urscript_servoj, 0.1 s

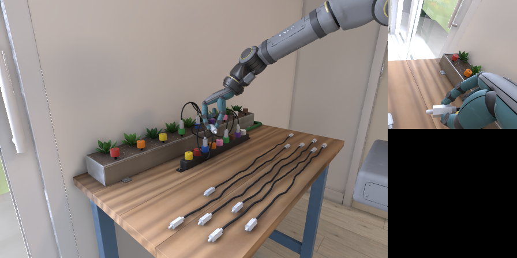R joints -57 37 -46 94 -105 -44 129, 519 273 163, -16 25 -96, 86 51 -1, 0, tips 10 31 103, 21 48 105, 6 38 52. Torso joints 546. Base. Camera 128 773 354, 65 -70 -30, -73 -68 -1
servoj([-0.9869, 0.6486, -0.8025, 1.6357, -1.8398, -0.7656, 2.2478])
rq_move(255)
set_thumb([0.010, 0.031, 0.103])
set_index([0.021, 0.048, 0.105])
set_middle([0.006, 0.038, 0.052])
set_torso([0.546])
set_base([0.000, 0.000, 0.0000])

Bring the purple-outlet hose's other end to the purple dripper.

servoj([-0.9940, 0.5689, -0.8895, 1.7028, -1.9742, -0.7490, 2.0740])
set_thumb([0.017, 0.052, 0.094])
set_index([0.017, 0.028, 0.095])
set_middle([0.006, 0.037, 0.053])
set_base([0.000, 0.000, 0.0001])
